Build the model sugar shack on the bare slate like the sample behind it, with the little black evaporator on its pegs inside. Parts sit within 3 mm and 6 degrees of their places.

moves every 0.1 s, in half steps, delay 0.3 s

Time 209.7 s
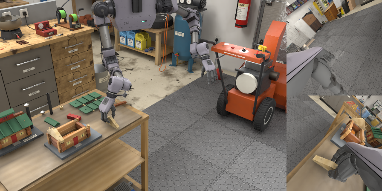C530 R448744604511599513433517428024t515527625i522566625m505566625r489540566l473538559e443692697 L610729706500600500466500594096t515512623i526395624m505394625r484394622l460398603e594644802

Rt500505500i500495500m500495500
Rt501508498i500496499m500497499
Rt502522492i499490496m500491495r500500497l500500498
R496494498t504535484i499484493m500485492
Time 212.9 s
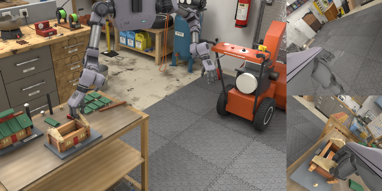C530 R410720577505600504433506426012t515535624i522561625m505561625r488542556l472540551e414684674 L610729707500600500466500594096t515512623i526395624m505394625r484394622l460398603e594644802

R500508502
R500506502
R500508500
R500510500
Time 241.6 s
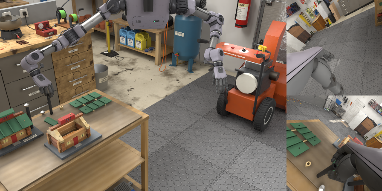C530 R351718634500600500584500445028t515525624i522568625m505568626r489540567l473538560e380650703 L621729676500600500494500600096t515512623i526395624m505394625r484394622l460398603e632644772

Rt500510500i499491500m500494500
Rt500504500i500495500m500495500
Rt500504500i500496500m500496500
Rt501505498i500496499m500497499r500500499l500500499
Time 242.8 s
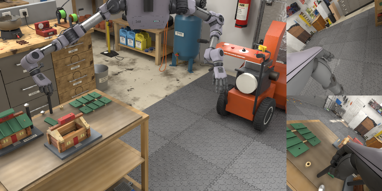C530 R351716635500600500584500445008t515536623i522560625m505559624r489541563l473538557e379649705 L621729676500600500494500600096t515512623i526395624m505394625r484394622l460398603e632644772

R547482461t505534482i498480491m500484491r500501497l500501498
R568484446498504500500l500501498
R580484439498510498500t505533483r500501498l500501498
R588484437500514498500r500501498
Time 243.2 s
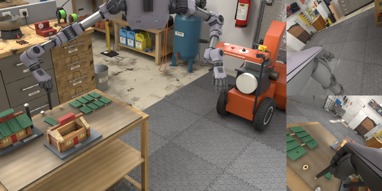C530 R354709632500600500584500445008t515536623i522559625m505559624r489541559l473538554e377646708 L621729676500600500494500600096t515512623i526395624m505394625r484394622l460398603e632644772

R590486437498518498500
R592486441498522498500r500501499l500501499
R592488445498526496500
R596488445496530496500
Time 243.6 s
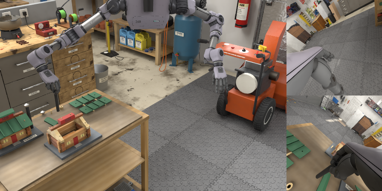C530 R367706622501600500581499441007t515537623i522559625m505559624r488542557l473539552e380652706 L621729676500600500494500600096t515512623i526395624m505394625r484394622l460398603e632644772

R592492445496530496500
R594492443496528498500
R588494441496526498500
R582496441496522498500
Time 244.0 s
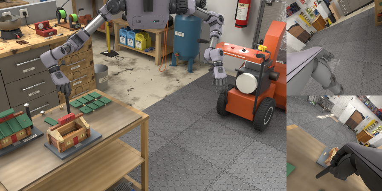C530 R390703608502600498568497426007t515537623i522559625m505559624r488543555l472540551e388661703 L621729676500600500493500600096t515512623i526395624m505394625r484394622l460398603e632644772

R570498448498518498500
R559500456498514500500
R543506465498510500500
R529510477
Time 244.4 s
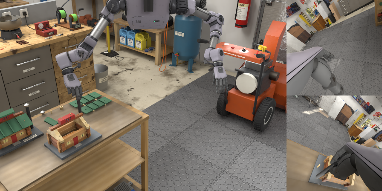C530 R408702595503600495552494415007t515537623i522559625m505559624r488543555l472540551e404671695 L621729676500600500493500600096t515512623i526395624m505394625r484394622l460398603e632644772

R516510488500502500500
R504508496
hold
hold
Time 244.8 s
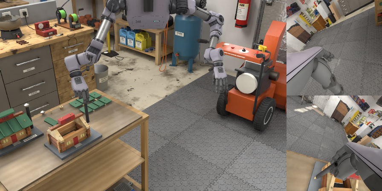C530 R418702588504600494546493411007t515537623i522559625m505559624r488543555l472540551e417675688 L621729676500600500493500600096t515512623i526395624m505394625r484394622l460398603e632644772

hold
R500500500
hold
hold
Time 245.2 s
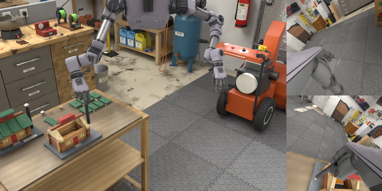C530 R419704587503600494545493411007t515537623i522559625m505559624r488543555l472540551e418675688 L621729676500600500493500600096t515512623i526395624m505394625r484394622l460398603e632644772

R498504498
R496508496
R496508496
R498508498
R500508500
R500508502
R500508500
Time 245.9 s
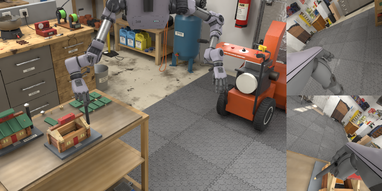C530 R418705587504600494545493411007t515537623i522559625m505559624r488543555l472540551e418675688 L621729676500600500494500600096t515512623i526395624m505394625r484394622l460398603e632644772

R500506498
R500504498
R500504500
hold
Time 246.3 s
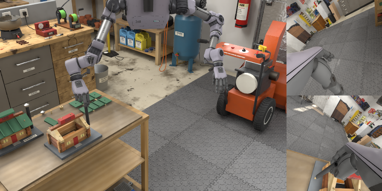C530 R418707587503600494545493411007t515537623i522559625m505559624r488543555l472540551e418675688 L621729676500600500494500600096t515512623i526395624m505394625r484394622l460398603e632644772

hold
hold
R502512502498500502500t504526489i499483493m500487494l500501500
R504526504498500504500t503521492i499486494m500490495
